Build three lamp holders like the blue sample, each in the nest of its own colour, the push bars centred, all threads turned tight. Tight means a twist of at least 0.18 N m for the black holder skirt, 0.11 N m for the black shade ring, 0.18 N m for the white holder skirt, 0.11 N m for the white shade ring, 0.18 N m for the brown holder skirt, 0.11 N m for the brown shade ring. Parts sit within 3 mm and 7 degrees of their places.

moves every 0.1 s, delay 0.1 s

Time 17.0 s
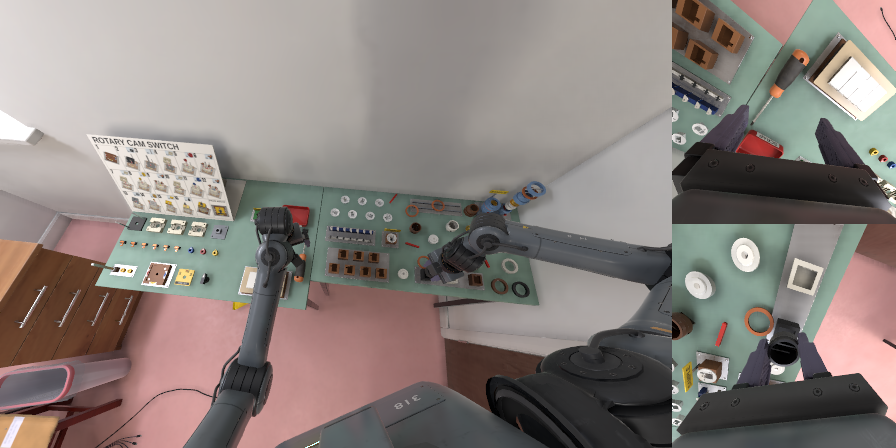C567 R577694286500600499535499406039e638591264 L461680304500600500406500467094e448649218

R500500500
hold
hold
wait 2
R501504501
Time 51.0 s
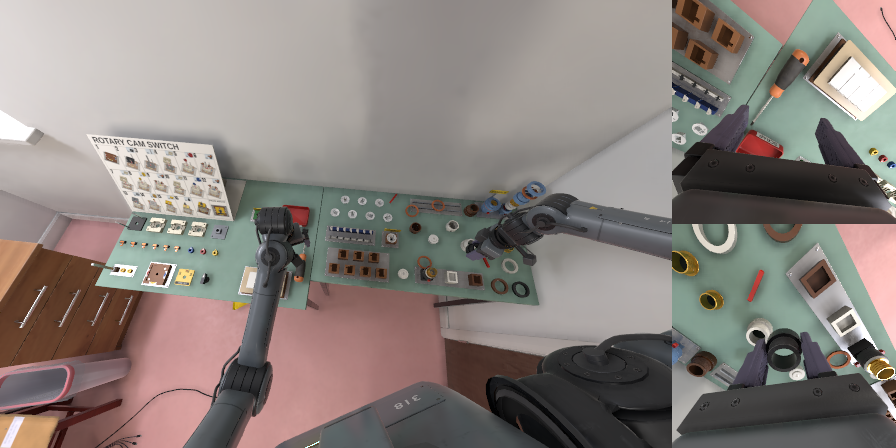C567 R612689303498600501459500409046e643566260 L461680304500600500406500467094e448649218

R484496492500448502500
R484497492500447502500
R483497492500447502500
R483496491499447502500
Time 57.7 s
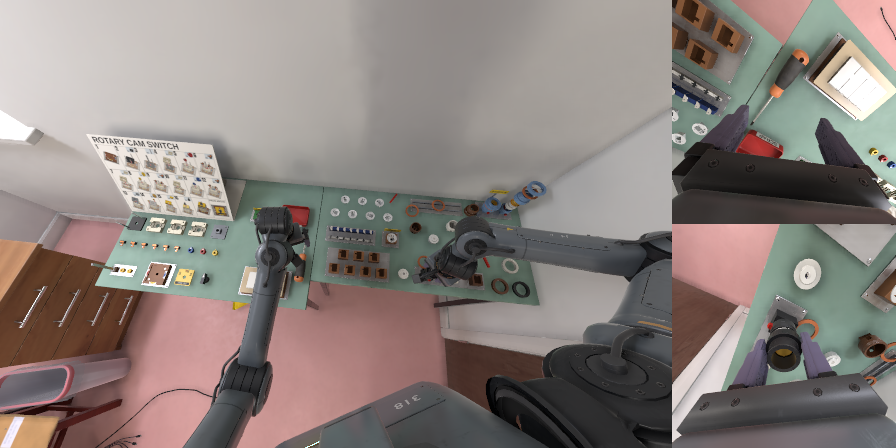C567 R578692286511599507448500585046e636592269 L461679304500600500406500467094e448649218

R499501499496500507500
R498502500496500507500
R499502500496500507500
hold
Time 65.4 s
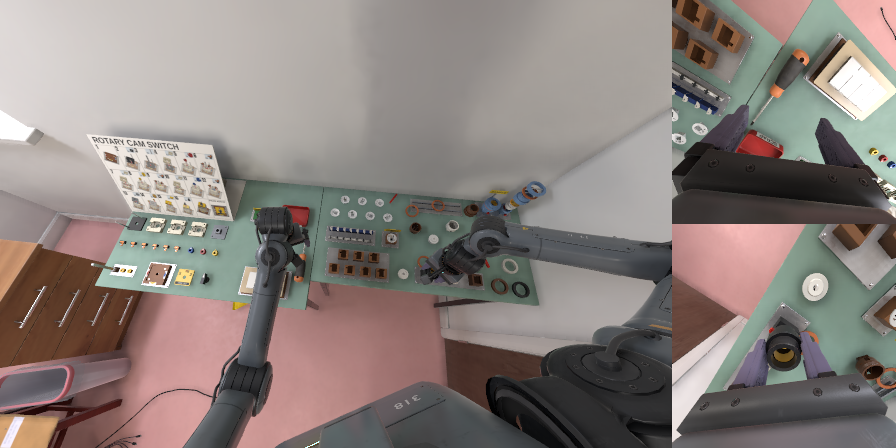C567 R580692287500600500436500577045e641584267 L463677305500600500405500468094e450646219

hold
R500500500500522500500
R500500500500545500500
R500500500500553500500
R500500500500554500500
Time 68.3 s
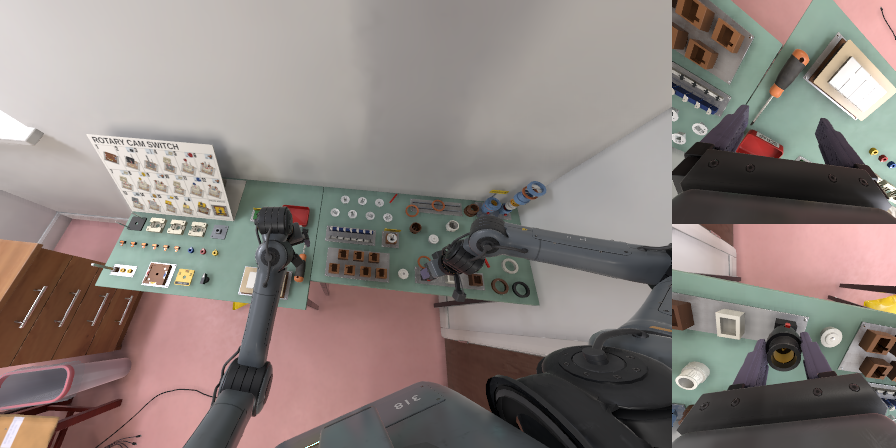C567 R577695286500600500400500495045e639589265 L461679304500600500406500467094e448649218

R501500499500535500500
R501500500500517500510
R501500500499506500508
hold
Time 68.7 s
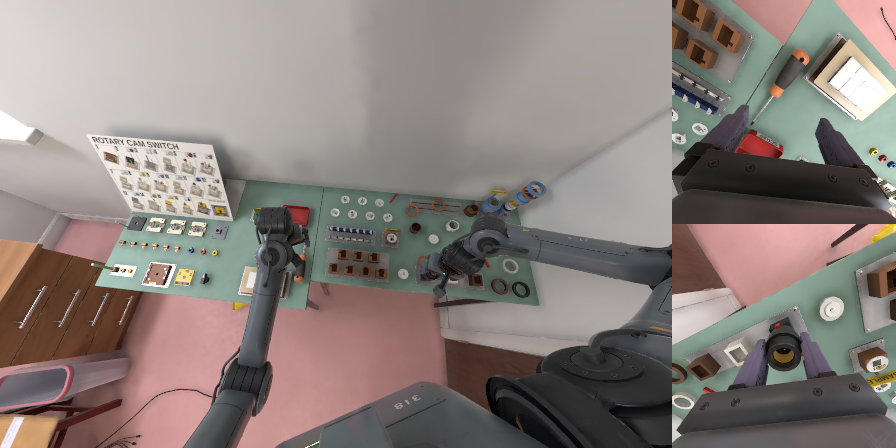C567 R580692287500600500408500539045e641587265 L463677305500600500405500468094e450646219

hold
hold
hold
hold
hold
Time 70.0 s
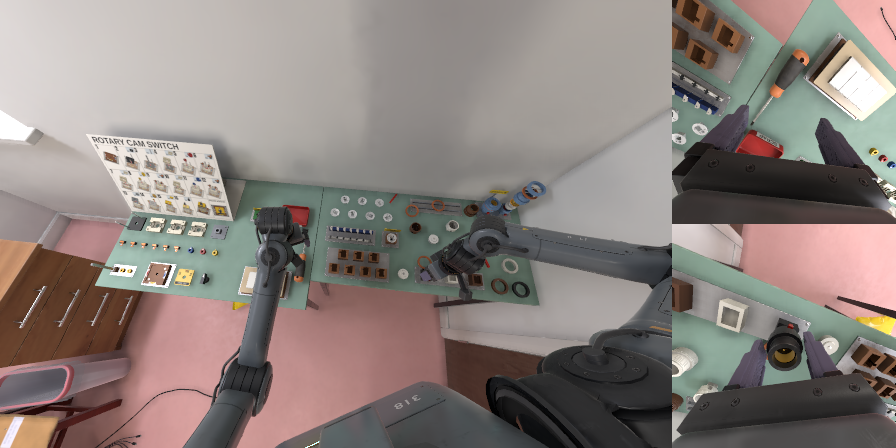C567 R577695286500600500421500439053e638589265 L461679304500600500406500467094e448649218

R500500500500447500500
R500500500500447500500
R500500500500446500500
R500500500500446500500
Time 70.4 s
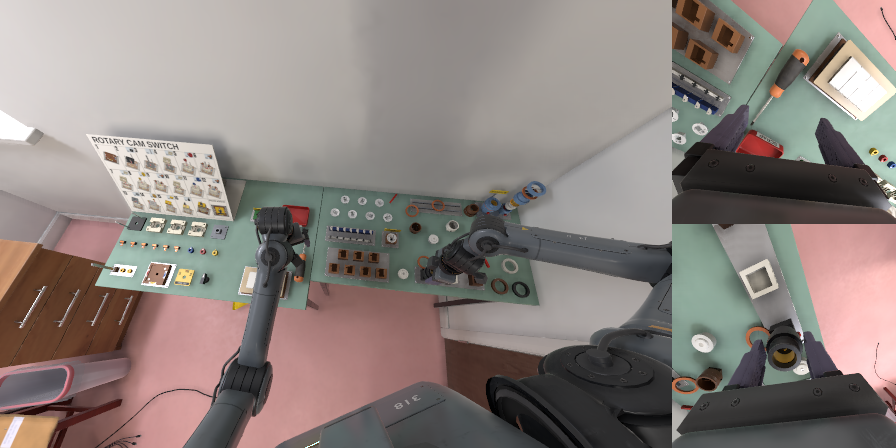C567 R577695286500600500490500400053e638589266 L461680304500600500406500467094e448649218

R500500500500447500500
R501500500500446500500
R501500500500446500500
R500500500500447500500
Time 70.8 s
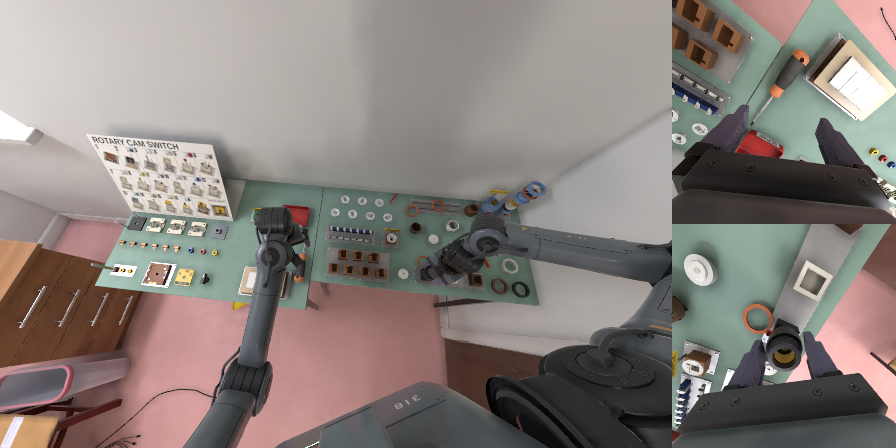C567 R577695286500600500566500425053e638588266 L461680304500600500406500467094e448649218

R499500500500447500500
R500500500500446500500
R500500500500446500500
R500500500500446500500
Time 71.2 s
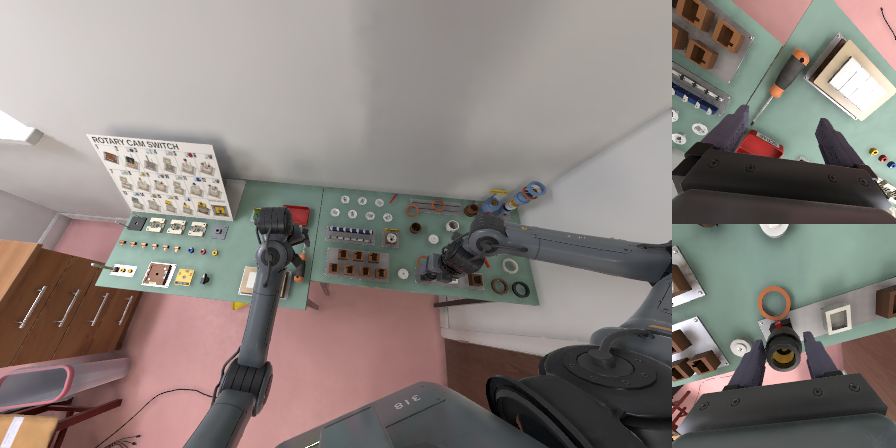C567 R577695286500600500599500487053e638588266 L461680304500600500406500467094e448649218

R500500500500447500500
R500500500500447500500
R500500500500446500500
R500500500500446500500
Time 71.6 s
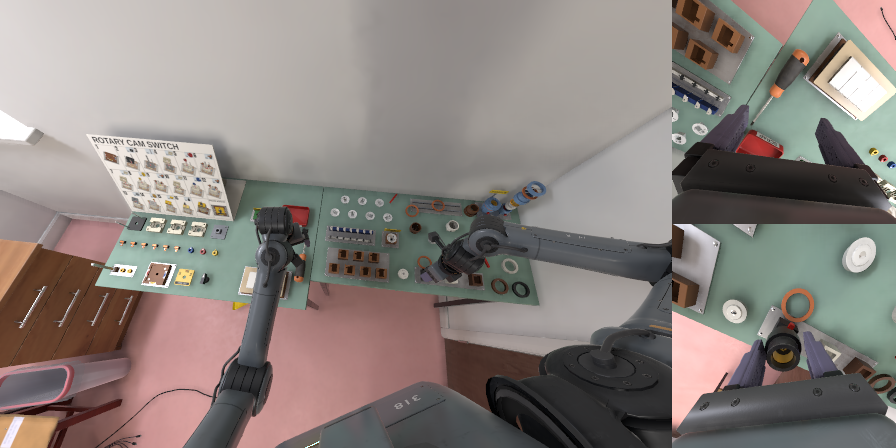C567 R577695286500600500571500571053e638588266 L461680304500600500406500467094e448649218

R500500500500446500500
R500500500500446500500
R500499500500447500500
R500499500500447500500
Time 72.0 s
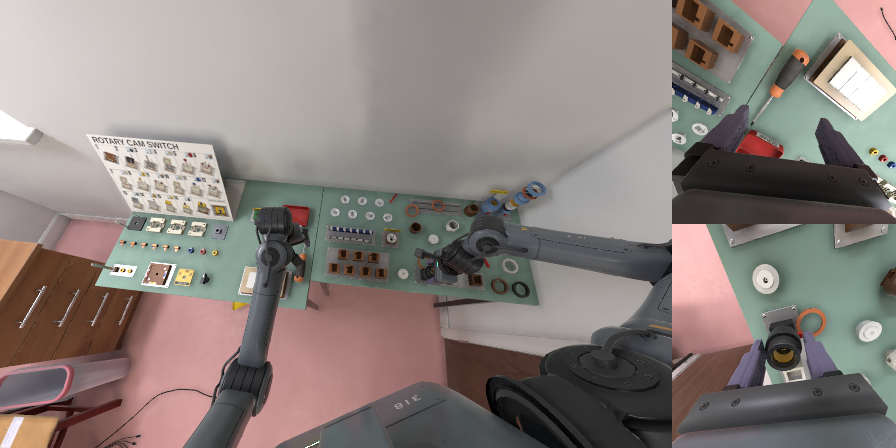C567 R577695286500600500496500600053e638588266 L461680304500600500406500467094e448649218

R500500500500449500483
R500501500499465500500
R500500500499483500500
R500500500500494500500
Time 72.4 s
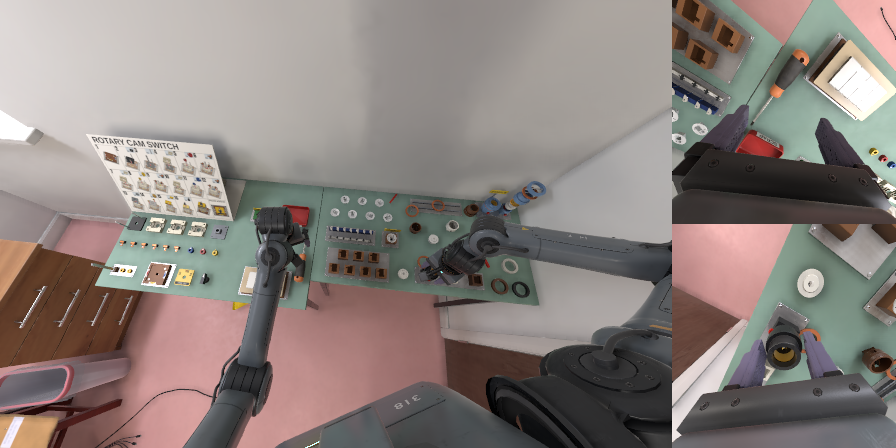C567 R577695286500600500439500579046e638588266 L461680304500600500406500467094e448649218

hold
hold
R500500499500500500500
hold
hold
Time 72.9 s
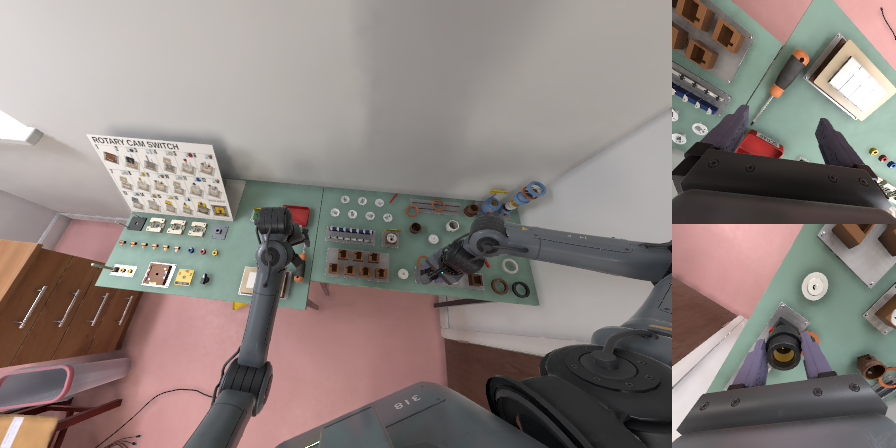C567 R580692287500600500437500578046e641585267 L463677305500600500405500468094e450646219

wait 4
R500500499500522500500
R500500499500545500500
R500500499500553500500e499499502
R500500499500554501500
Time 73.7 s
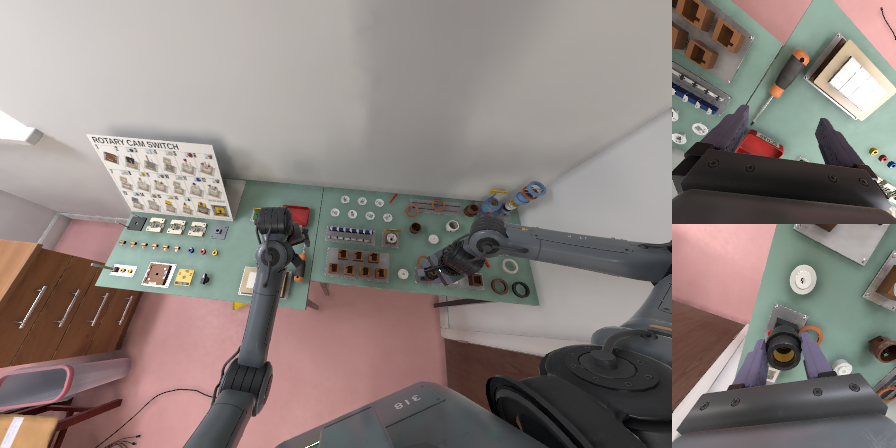C567 R580692287500600501476500597046e641585267 L463677305500600500405500468094e450646219

R500500500500554501500
R500500500499553500500
R500500500499553500500
R500500500500554500500
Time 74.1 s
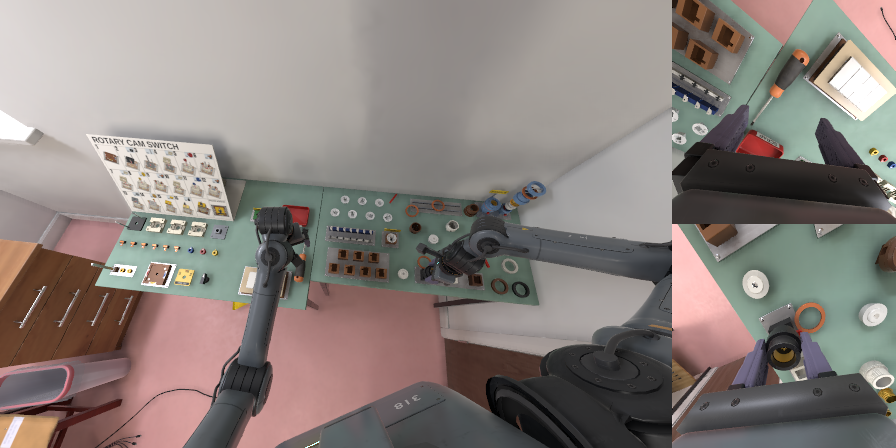C567 R577695286500600500554500584046e638588266 L461680304500600500406500467094e448649218

R500500500501554500500
R500500500500554500500
R500500500500554500500
R500500500500554500500
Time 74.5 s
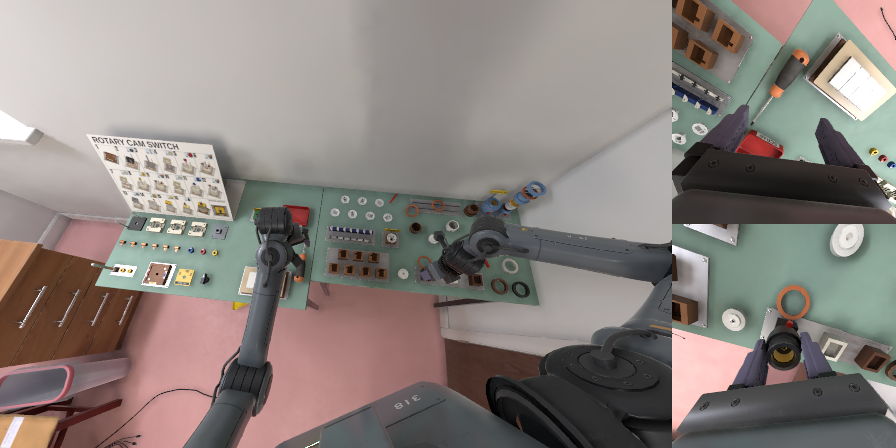C567 R577695286500600500598500518046e638588266 L461680304500600500406500467094e448649218

R501500500500553500500
R501500500500554500500
R501500500500554499500
R501500500500553499500
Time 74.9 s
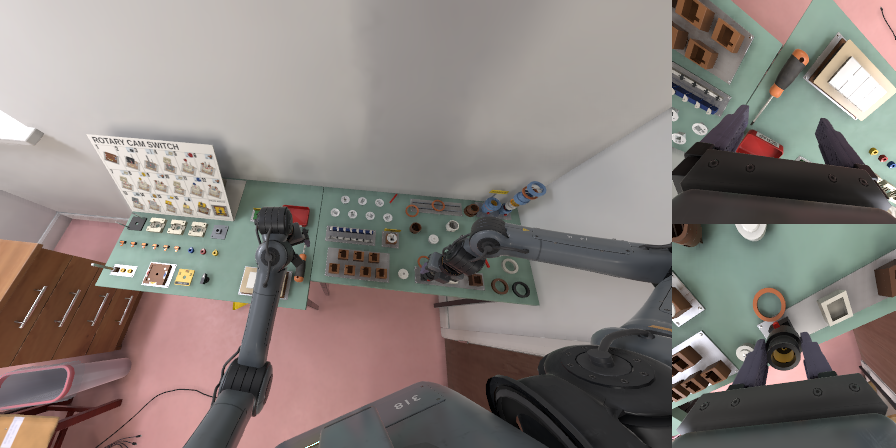C567 R579692287499600500586501448046e641585266 L463677305500600500405500468094e450646219

R501500500500553500500
R502500500500554500500
R502500500499554500500
R501500500499554500500
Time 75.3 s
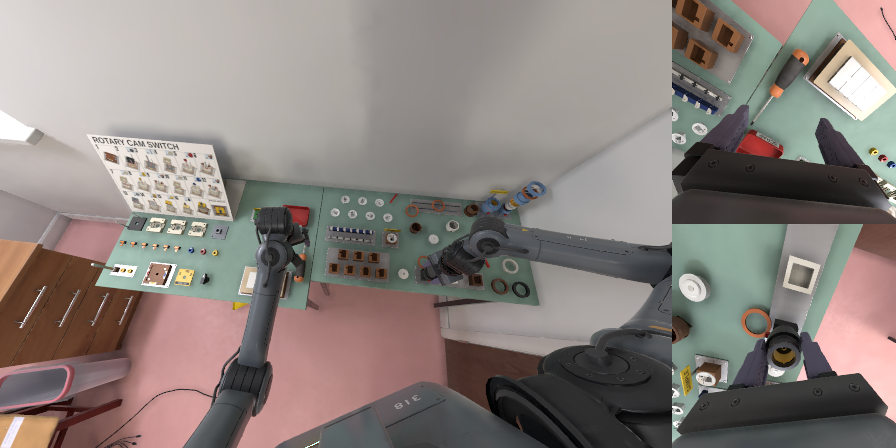C567 R579692287500600500511500401046e641586265 L463677305500600500405500468094e450646219

R501500500500554499500
R501500499500554499500
R501500499500554500500e500498501
R501500499500553500500
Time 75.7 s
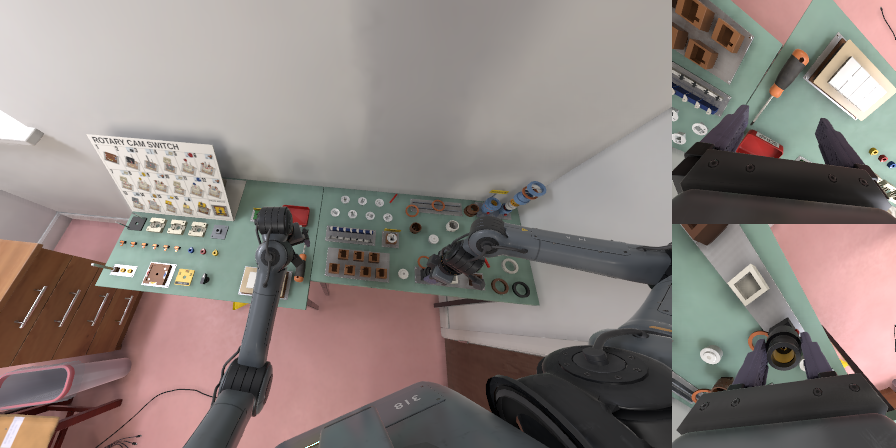C567 R577695286500600501435500424046e639589265 L461680304500600500406500467094e448649218

R501500499499553500500
R501500499499554500500
R501500499500554500500
R500500499500551500500
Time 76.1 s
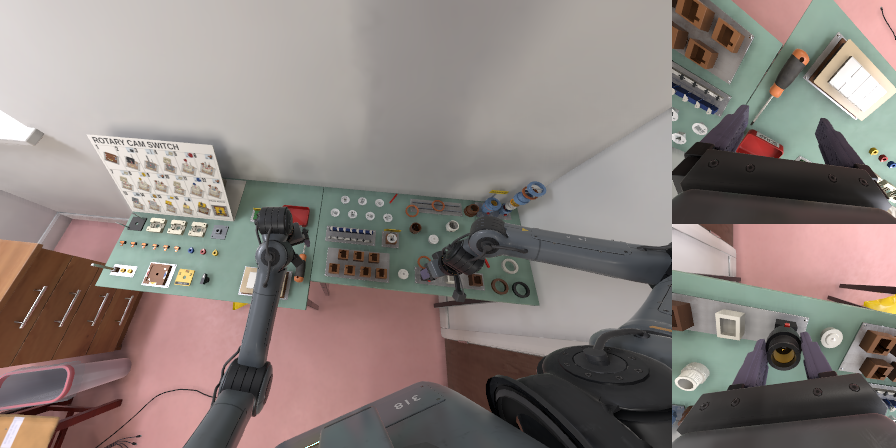C567 R580693287500600500400500495046e641586265 L463677305500600500405500468094e450646219

R500500499500535500500
R500500499499517500510
R500500499499507500507
hold
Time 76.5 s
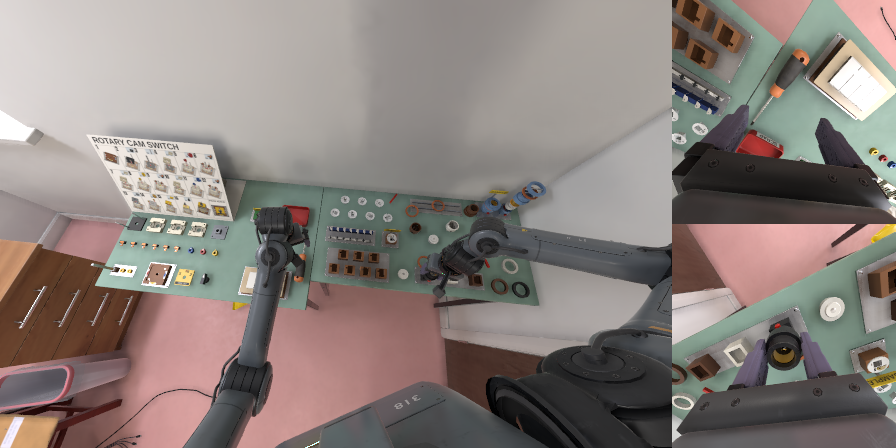C567 R580693287500600500408500539046e641587265 L463677305500600500405500468094e450646219

R500500499500500500500
R500500501500496500500
R500500501500478500500
R500499500500459500500
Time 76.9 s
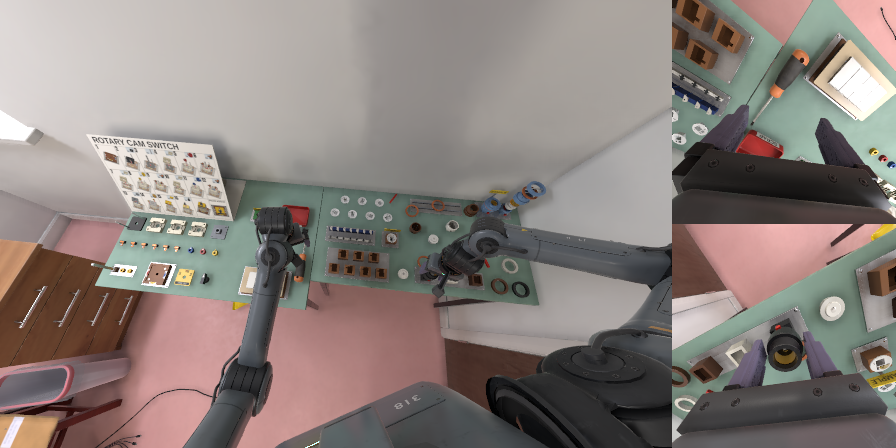C567 R577695286500600500405500533053e638590265 L461680304500600500406500467094e448649218

R500499500500451500500
R500500500500449500500
R500500500500449500500
R500500500500450500500
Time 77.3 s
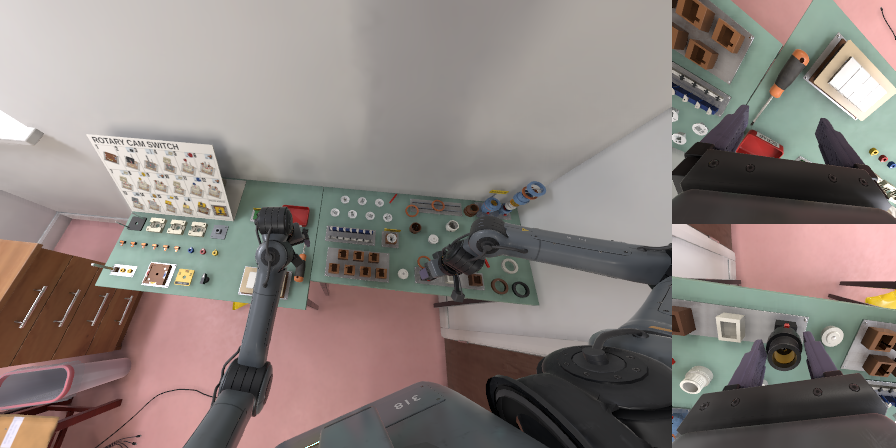C567 R577695286500600500405500469053e639589265 L461680304500600500406500467094e448649218

R500500500500450500500
R500500500500449500500
R500500500500449500500
R500500500500449500500
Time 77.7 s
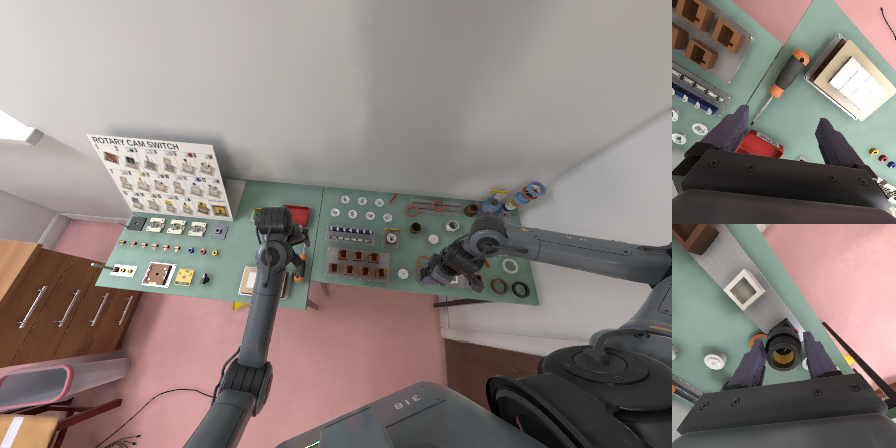C567 R577695286500600500462500408053e639589265 L461680304500600500406500467094e448649218

R500500501500449500500
R500500500500450500500
R500500500501450500500
R500500500501452500483
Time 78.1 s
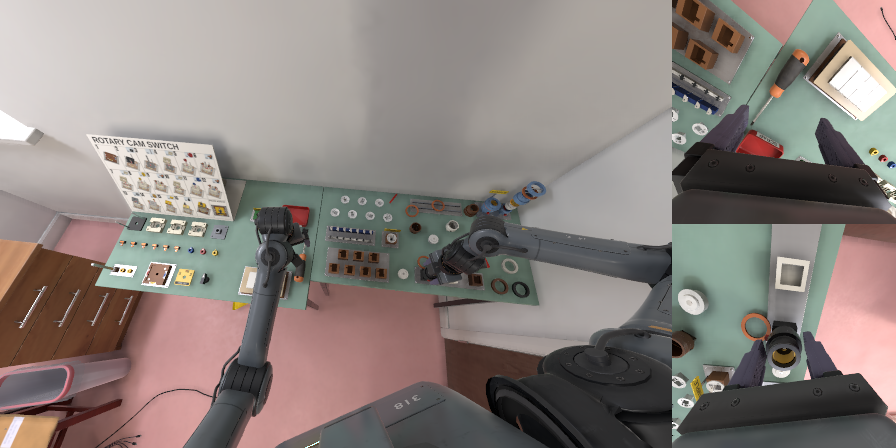C567 R577695286500600500537500407053e639589265 L461680304500600500406500467094e448649218

R501500500500466499500
R500500500500483500500
R500500500500494500500
hold
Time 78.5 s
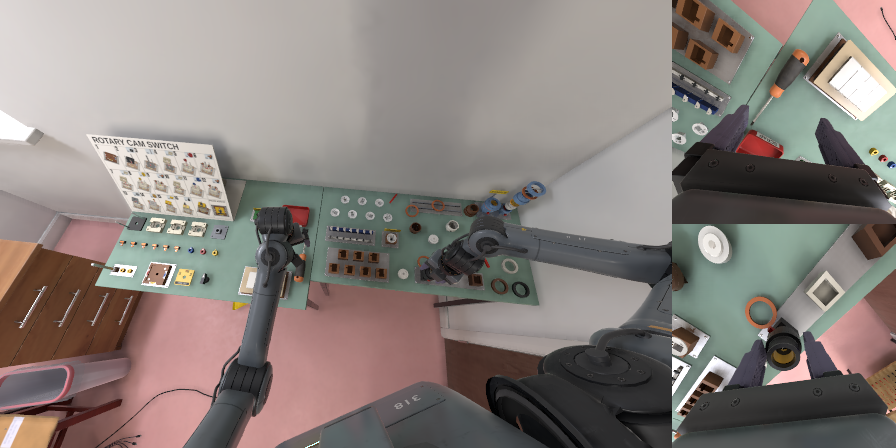C567 R577695286500600500572500430053e638589265 L461680304500600500406500467094e448649218

hold
hold
hold
R500500500500519500500
R500500500500538500500e499499502
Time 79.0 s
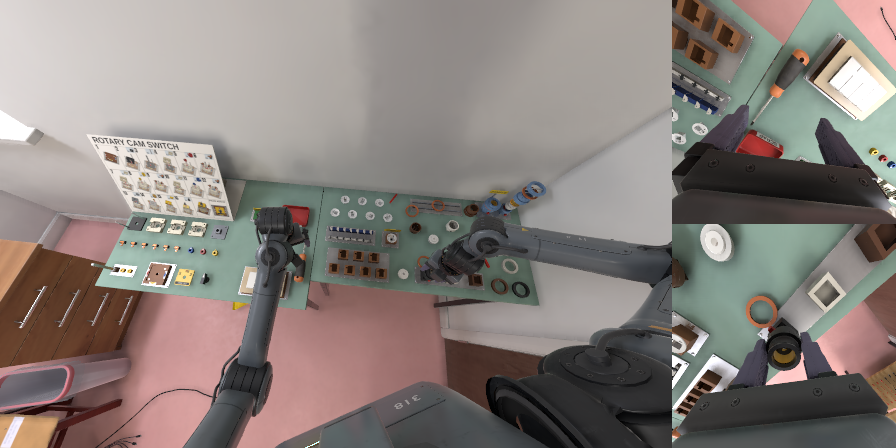C567 R580692287500600500569500428046e641586266 L463677305500600500405500468094e450646219

R500501499500545500500
R501500499500546500500
R501500499500546500500
R501501500500545500500
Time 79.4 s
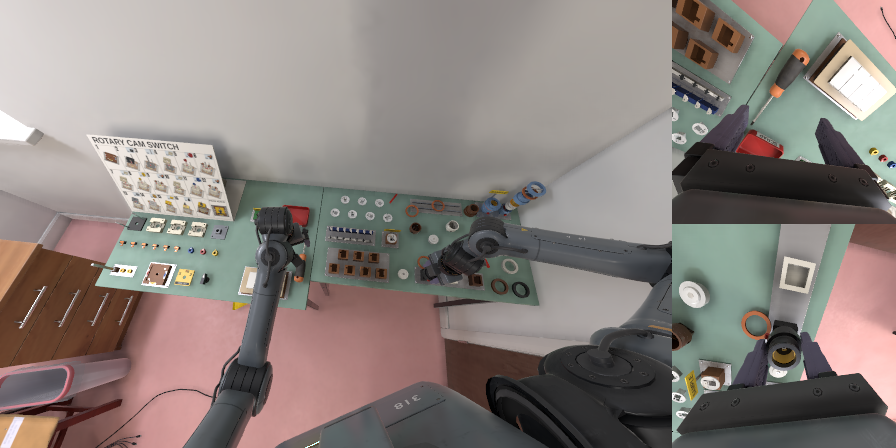C567 R579692287500600501509501400046e641586266 L463677305500600500405500468094e450647219

R500501500499545500500
R501500500499545500500
R501500499500546500500
R501500499501544500500
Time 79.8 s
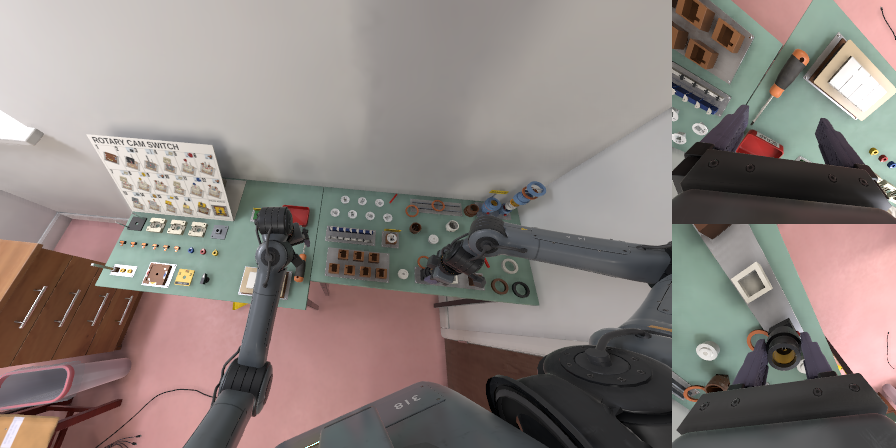C567 R579692287500600500451500413046e641586266 L463677305500600500405500468094e450646219

R501500500500536500500
R501500500499528500500
R501500500500524499500
R501500500500523499500
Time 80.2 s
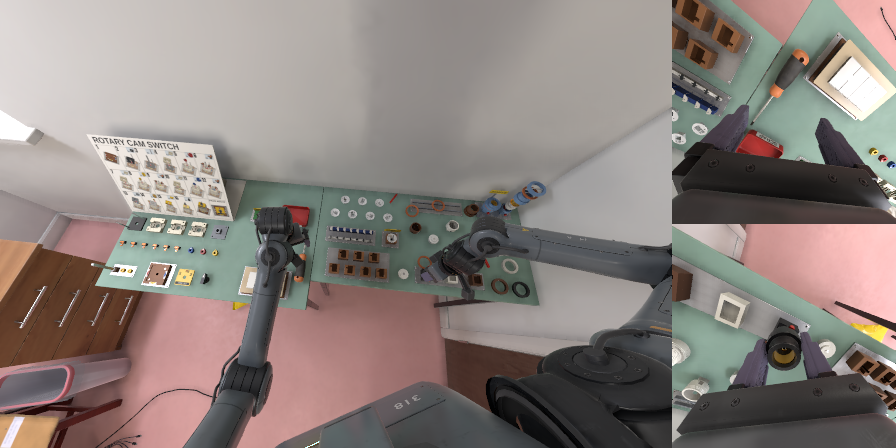C567 R579692287500600500410500456046e641586265 L463677305500600500405500468094e450646219

R501500500500523500500
R500500500500523500500
R500500501500515500500
hold
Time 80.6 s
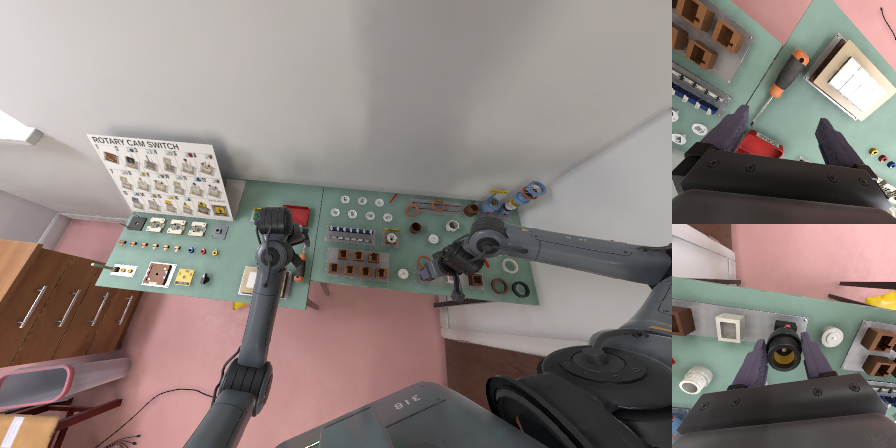C567 R577695286500600500401500485046e639589265 L461680304500600500406500467094e448649218

R501500500
hold
R501500500500502500500
R501500500500510500500
